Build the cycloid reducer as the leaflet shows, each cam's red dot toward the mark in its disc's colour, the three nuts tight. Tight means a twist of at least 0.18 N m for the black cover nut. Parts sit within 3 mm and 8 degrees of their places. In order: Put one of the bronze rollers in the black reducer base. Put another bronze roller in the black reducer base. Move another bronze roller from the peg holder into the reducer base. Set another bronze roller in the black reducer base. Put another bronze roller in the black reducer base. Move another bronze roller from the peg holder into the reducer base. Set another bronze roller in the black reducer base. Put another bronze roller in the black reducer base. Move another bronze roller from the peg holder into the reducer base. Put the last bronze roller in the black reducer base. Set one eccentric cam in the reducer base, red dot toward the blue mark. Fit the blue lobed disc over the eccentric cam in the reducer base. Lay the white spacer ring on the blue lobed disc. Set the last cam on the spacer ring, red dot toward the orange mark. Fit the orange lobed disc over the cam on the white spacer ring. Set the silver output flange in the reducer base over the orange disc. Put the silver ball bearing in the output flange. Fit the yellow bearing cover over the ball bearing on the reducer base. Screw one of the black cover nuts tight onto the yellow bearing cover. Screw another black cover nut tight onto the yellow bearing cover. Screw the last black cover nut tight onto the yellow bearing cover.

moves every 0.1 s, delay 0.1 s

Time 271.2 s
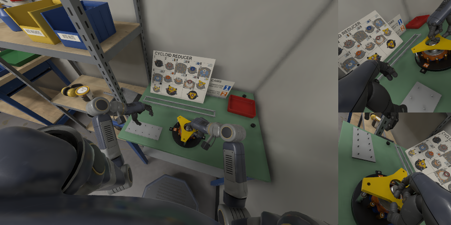C554 R535642321489599508438487578002t518534606i518558609m507545563r490543556l478542551e558632231 L470628334526597497430516430064t515493624i524414626m506414625r490460566l478461560e452631263 E516554

hold
hold
hold
R500498498t502518491i505480483
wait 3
R500500499t501509496i503489493
Rt500500499i500499500
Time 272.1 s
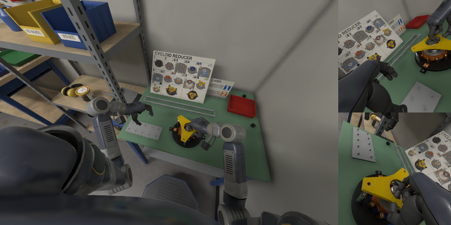C554 R535642321489599508438487578002t518534606i518558609m507545563r490543556l478542551e558632231 L470628334526597497430516430064t515493624i524414626m506414625r490460566l478461560e452631263 E516554

Rt500498500i499502500
Rt501497500i498503500
Rt500496501i499504499
Rt499493500i498508499m500499503r500499502l500499501
Rt500496500m500499506r500497503l500500503
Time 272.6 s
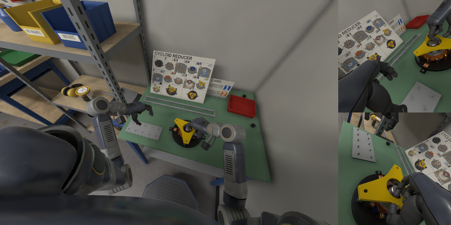C554 R535642321489599508438487578007t518531607i519561609m507545563r490543556l478542551e558632231 L470628334526597497430516430064t515493624i524414626m506414625r490460566l478461560e452631264 E516554

Rm500500506r500498506l500499504
Ri500501500m499500506r500499504
Rm499500505l501498504
R501497499m500500504r500500502
R501492499r500500502l501499503
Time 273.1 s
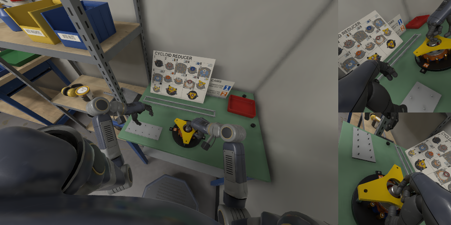C554 R535642321489599508438487578014t518527607i517567608m506544572r490540562l478540557e558632231 L470628334526597497430516430064t515493624i524414626m506414625r490460566l478461560e452631264 E516554

R500488499r500500502
R500487499m500500501r500500502
R500486499r500500502l500500501
R500486499r500500502
R500489499
